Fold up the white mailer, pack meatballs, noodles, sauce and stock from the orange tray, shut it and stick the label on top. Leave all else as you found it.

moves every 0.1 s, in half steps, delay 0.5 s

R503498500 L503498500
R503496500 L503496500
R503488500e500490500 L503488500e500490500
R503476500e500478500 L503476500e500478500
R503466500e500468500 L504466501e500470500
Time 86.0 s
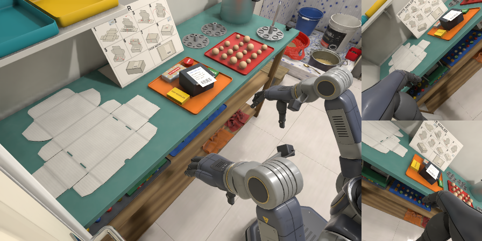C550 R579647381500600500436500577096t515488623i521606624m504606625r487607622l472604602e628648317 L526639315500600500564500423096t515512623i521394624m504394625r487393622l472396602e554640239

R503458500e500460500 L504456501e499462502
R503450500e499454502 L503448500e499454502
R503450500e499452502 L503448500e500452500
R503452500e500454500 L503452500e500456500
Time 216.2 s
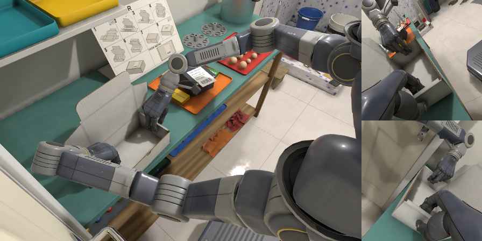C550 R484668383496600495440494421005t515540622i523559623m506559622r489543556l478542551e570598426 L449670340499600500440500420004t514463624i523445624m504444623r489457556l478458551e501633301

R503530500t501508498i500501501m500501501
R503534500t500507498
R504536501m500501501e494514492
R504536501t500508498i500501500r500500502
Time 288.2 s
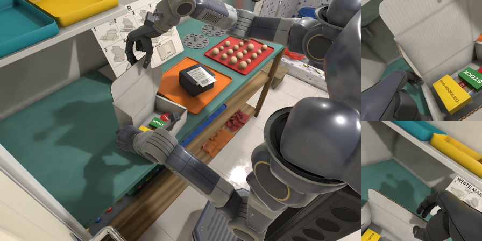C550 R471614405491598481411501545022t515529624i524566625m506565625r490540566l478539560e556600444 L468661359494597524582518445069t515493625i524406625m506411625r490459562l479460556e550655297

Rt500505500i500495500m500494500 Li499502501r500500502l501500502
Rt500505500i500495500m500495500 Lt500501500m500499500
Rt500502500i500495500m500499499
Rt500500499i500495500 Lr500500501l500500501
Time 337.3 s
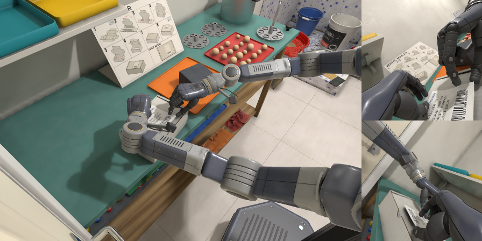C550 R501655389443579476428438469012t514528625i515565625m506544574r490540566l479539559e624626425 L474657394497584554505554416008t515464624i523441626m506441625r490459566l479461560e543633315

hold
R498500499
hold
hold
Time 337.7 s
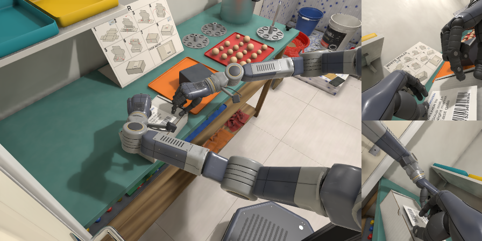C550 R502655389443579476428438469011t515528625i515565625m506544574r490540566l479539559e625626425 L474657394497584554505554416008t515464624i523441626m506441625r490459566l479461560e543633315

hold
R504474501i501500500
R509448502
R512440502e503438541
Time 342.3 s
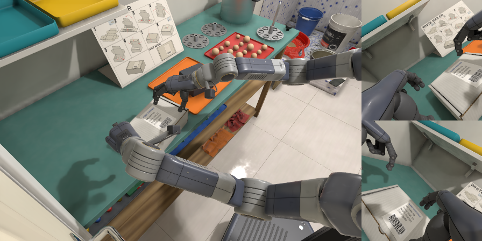C550 R493649392471596498406472521075t515502624i524591626m506591625r490540566l479539559e603627414 L466645345492595529567526431062t515492625i524415626m506414626r490459566l479461560e551643305

R492520501499522486500e462480477 L501498498
R497522500500516490500
R500520500501508496500
R502518501
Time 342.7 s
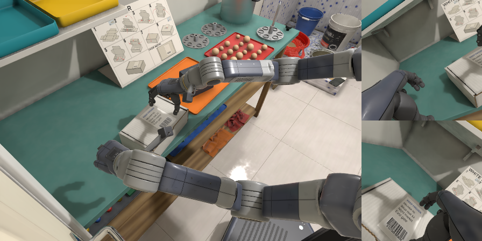C550 R489653393486599501410487542075t515502624i524591626m506591625r490540566l479539559e591621409 L463643328495598520584515447062t515492625i524415626m506414626r490459566l479461560e548641304

R503512500
Rt500501500m500501500
hold
hold
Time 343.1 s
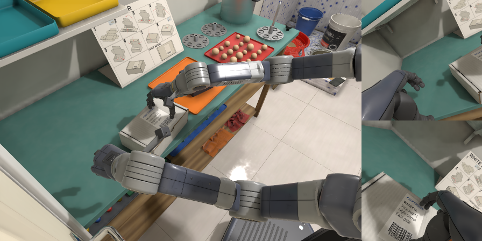C550 R487658393496600503417496556075t515502624i524591626m506591625r490540566l479539559e585619404 L463643327496598520584514448062t515492625i524415626m506414626r490459566l479461560e548641304

R504496501
R503486497m501501501
R490484481
R480494465
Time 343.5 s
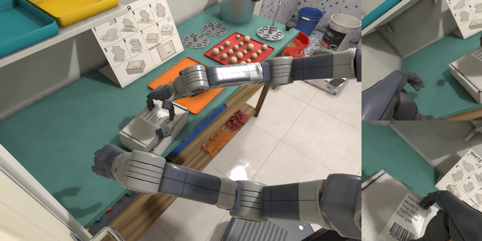C550 R487659393496600502417496556075t515501624i524591626m506591625r490540566l479539559e585619404 L463642327495598520584514447062t515492625i524415626m506414626r490459566l479461560e548641304

R486510473
R496518492
R502514501
R504506501
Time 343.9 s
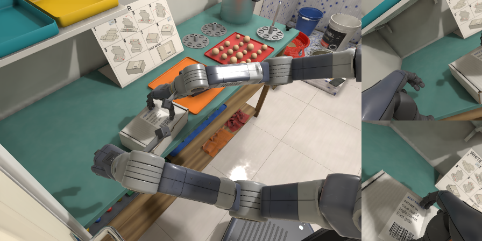C550 R487657393497600502417496556075t515502624i524591626m506592625r490540566l479539559e584618403 L463643328496598519584514447062t515492625i524415626m506414626r490459566l479461560e548641304

R504496501498500499500m499500500
R503486497
R490486481
R481494466
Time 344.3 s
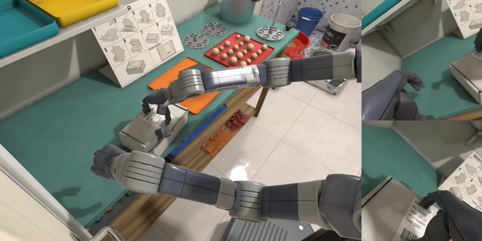C550 R484659388496600503417495556075t515501624i524591626m507592625r490540566l479539559e582618400 L463642327495598520584514447062t515492625i524415626m506414626r490459566l479461560e548641304

R486508476
R496518492e494496492
R501514498
R504506501
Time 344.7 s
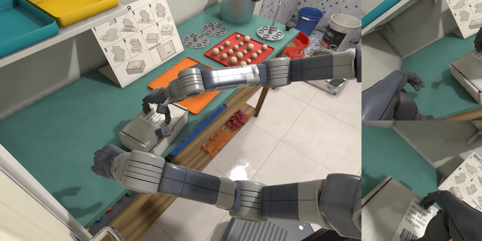C550 R483658388497600502417496556075t515502624i524591626m506592625r490540566l479539559e580616399 L463643328496598519584514447062t515492625i524415626m506414626r490459566l479461560e548641304

R504496501m501501500
R504486501t500505500i500497500m501496500
R503486503t500512500i500489500m500488500
R505492504t500512500i500489500m500488500
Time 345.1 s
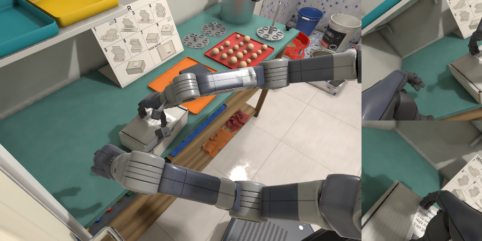C550 R480659383496600502417496556075t515502624i524591626m505591625r490540566l479539559e578615397 L463642327495598520584514447062t515492625i524415626m506414626r490459566l479461560e548641304

R507496504t500501500i500500499m500499500
R507498504t500506500i500499500m500498500r500500499l500500499
R506498505t500499500m500499500r500500501l500499500
R506498505t500504500i500495500m500496500r500500499l500500499
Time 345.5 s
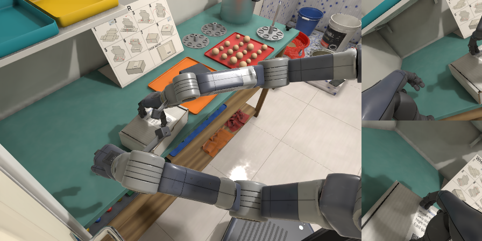C550 R480658383497600502417496556070t515505624i524589626m506589625r490540566l479539559e578615397 L463643328496598519584514447062t515492625i524415626m506414626r490459566l479461560e548641304

R506498505t500501500i500497500m500497500r500500501l500500501
R505500504t500503500i500499500m500499500
R503510503t500507499i500497500m500497499r500500499l500500499
R503520503t500502500i500499500m500499500r499500500l501500500
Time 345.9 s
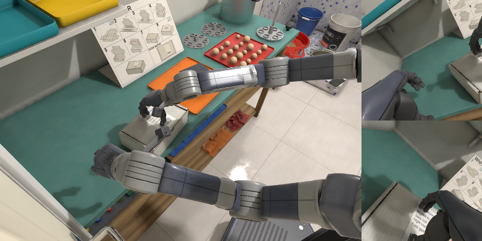C550 R481657384497600502417496556054t515514624i524583625m506582625r490540565l479539559e579615398 L463642327495598520584514447062t515492625i524415626m506414626r490459566l479461560e548641304

R503516500t500498500r500500501
R503506500r500500501l500500501
R503496500
R507486504t500498500 L502500501
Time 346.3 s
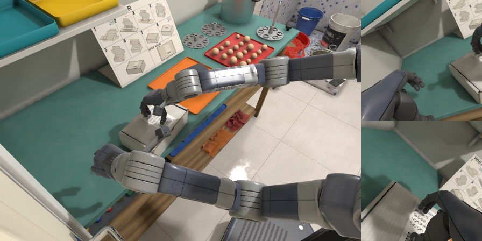C550 R482657385497600502417496556048t515516624i524579625m506579625r490540566l478539560e579616398 L463643327495598520584514447062t515492625i524415626m506414626r490459566l479461560e548641304

R519484524t500505500i500498500m500498500r500500499l500500499
R534494541t501510499i500495499m500496499r500500497l501500497
R526510532t500500501i500498500m500499500r500501500l501500500
R510520510t500496500r500500501
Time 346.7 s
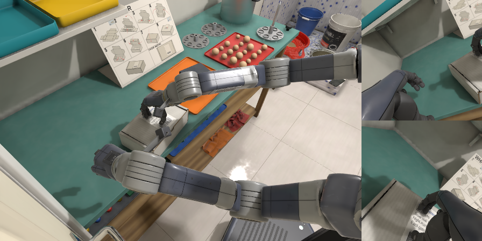C550 R482659385497600502417496556045t515518624i524578625m506578625r490540566l479539560e579616398 L463642327495598520584514447062t515492625i524415626m506414626r490459566l479461560e548641304

R502514501
R501508498t500497500
R501496498e497492503
R504486498t500502501i500496500m500496500
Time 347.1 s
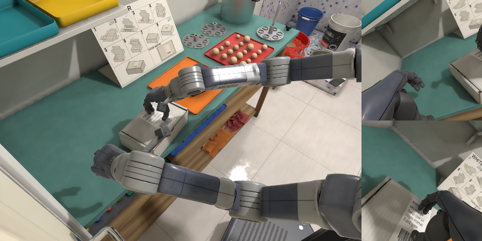C550 R486657391497600502417496556038t515523624i524575625m506575625r490540564l479539558e584619403 L463643328495598520584514447062t515492625i524415626m506414626r490459566l479461560e548641304

R504486501t500511500i500488500m500488500
R504492501t500509500i500491500m500491500
R504496501t501505499i500498499m500498499r500500499
R503496503t500501500i500497500m500497500r500501500
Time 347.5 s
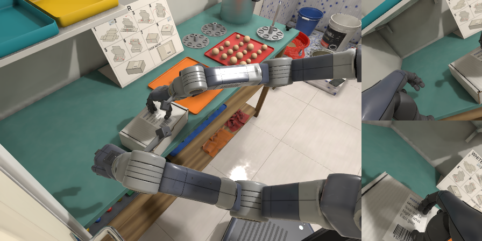C550 R486659391497600502417496556042t515519624i523576625m506576625r490540566l479539560e584618403 L463643327495598520584514447062t515492625i524415626m506414626r490459566l479461560e548641304

R505498504t500499500i500499500m500499500r500501500
Rt500504500i500497500m500497500r500500499l500500499
R506500502502500501500t500502500m500498500r500499500l499500500
Rt500502500m500499500l499500500
